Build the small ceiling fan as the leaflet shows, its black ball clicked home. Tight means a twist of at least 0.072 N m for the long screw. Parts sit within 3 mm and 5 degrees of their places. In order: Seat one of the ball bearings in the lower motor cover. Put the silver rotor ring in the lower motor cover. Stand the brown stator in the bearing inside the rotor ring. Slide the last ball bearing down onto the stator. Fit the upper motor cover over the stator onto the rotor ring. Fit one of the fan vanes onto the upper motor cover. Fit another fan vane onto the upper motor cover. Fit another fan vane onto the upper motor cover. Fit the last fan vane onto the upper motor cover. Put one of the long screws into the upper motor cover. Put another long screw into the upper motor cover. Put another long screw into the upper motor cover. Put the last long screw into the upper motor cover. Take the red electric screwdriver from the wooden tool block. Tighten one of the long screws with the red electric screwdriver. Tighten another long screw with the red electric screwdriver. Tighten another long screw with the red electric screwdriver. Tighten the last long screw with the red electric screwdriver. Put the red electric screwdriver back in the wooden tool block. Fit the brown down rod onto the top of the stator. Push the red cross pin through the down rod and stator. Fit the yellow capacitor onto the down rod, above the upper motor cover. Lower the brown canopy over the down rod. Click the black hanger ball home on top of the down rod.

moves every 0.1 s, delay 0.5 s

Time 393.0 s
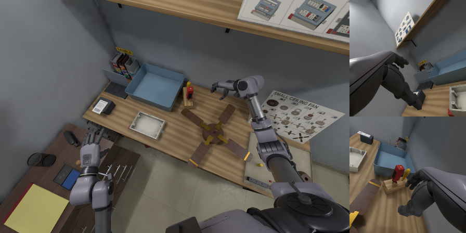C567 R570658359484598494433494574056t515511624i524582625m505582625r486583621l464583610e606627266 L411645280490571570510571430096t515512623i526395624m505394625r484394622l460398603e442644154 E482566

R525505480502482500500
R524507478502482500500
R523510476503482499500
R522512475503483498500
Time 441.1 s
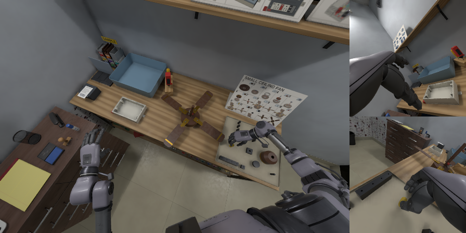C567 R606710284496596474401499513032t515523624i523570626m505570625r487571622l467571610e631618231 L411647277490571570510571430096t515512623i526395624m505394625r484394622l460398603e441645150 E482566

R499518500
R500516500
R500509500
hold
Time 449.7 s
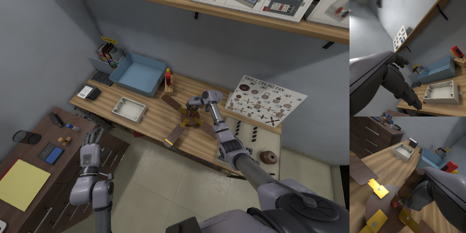C567 R530696346491599491407495538011t515533624i521557625m505561625r489554622l470555610e566641264 L411647277490571570510571430096t515512623i526395624m505394625r484394622l460398603e441645150 E482566

R500505501
R500509501
R499506500
hold
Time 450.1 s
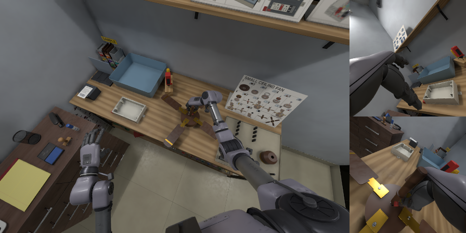C567 R530697346491599491407495538011t516533624i521557625m505561625r489554622l470555610e566641265 L411647277490571570510571430096t515512623i526395624m505394625r484394622l460398603e441645150 E482566

hold
hold
R500501500t500505499i500498500m500497499
Rt500499500i500499500m500499500
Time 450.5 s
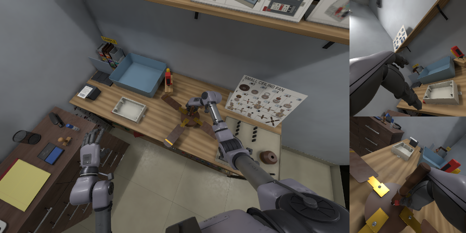C567 R530699346491599491407495538011t516532624i521557625m505561625r489554622l470555610e565641265 L411647277490571570510571430096t515512623i526395624m505394625r484394622l460398603e441645150 E482566

R500500500i500501500m500501500r500501500l500501500
hold
Rt500500499i500502500m500501500r500502500l500502500
Rt500499500i500502500m500501500r500502500l500502500
Rt500495500i501506500m500505500r499506500l499505500
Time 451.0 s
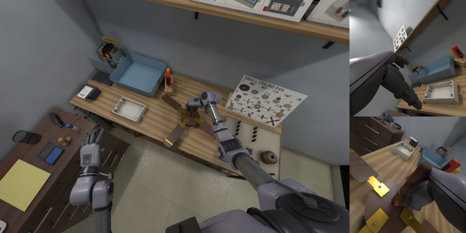C567 R530699346491599491407495538012t516532624i521557626m505561625r489554622l470555610e565641265 L411647277490571570510571430096t515512623i526395624m505394625r484394622l460398603e441645150 E482566

Rt500493500i501510500m500508500r499511500l498510500
Rt499495500m500506500r499512500
Rt499498500m500502500r499509500l499507500
Rl499505500
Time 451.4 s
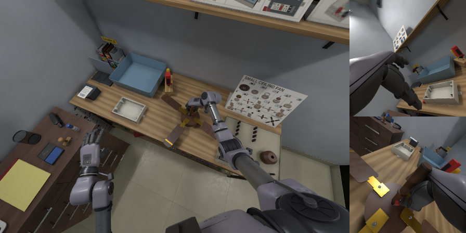C567 R530699346491599491407495538015t516530624i521558625m505562626r489555622l470556610e565641265 L411647277490571570510571430096t515512623i526395624m505394625r484394622l460398603e441645150 E482566

hold
hold
hold
R500489504
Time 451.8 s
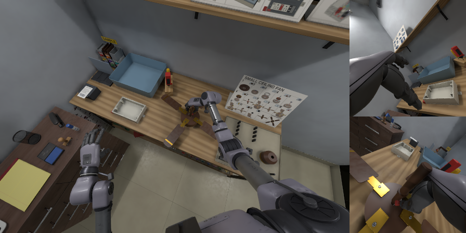C567 R530699346491599491407495538029t516524624i522568625m505569626r487567622l468566610e565641265 L411647277490571570510571430096t515512623i526395624m505394625r484394622l460398603e441645150 E482566

R500477508
R501468514
R504466515499501500500
R517475508498505502500
R532491496497508503500
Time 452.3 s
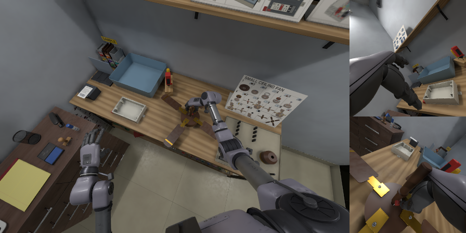C567 R530699346491599491407495538029t515525624i522568625m505569625r487569622l467569610e565641265 L411647277490571570510571430096t515512623i526395624m505394625r484394622l460398603e441645150 E482566

R544505487496510503500
R546512483496512504500
R547514482496513504500
R548515481495512504500
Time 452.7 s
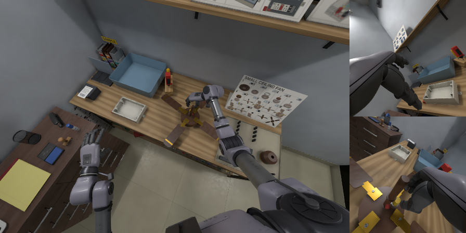C567 R530687351491599491408495538029t515525624i522568625m505569625r487569622l467569610e566638269 L411647277490571570510571430096t515512623i526395624m505394625r484394622l460398603e441645150 E482566

R548514482495512504500
R547514482496512503500
R548514480496512503500
R548512479496512504500
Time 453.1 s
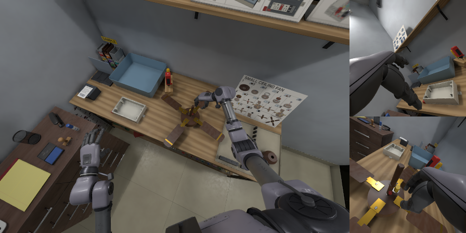C567 R547687347485598488415494552029t515525624i522568625m505569625r487569622l467570610e582639263 L411647277490571570510571430096t515512623i526395624m505394625r484394622l460398603e441645150 E482566

R547510479496511504500
R547509478496511503500
R547508476496511503500
R546506475496510503500
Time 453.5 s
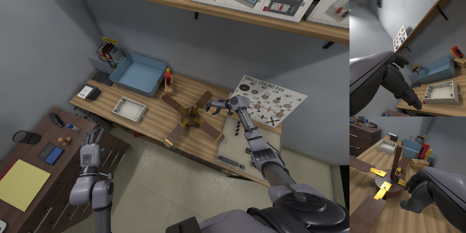C567 R567693339477596484426493567029t515525624i522568625m505569625r487569622l467570610e602637252 L411647277490571570510571430096t515512623i526395624m505394625r484394622l460398603e441645150 E482566

R547504473497510503500
R545502473497510503500
R544502473496510503500
R543502473496509503500
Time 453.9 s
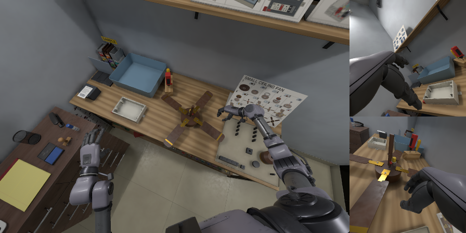C567 R587697330470594483439494579029t515525624i522568625m505569625r487569622l467570610e619628244 L411647277490571570510571430096t515512623i526395624m505394625r484394622l460398603e441645150 E482566

R544502473497509503500
R542502474497508503500
R531501481497506502500
R522500486498505501500
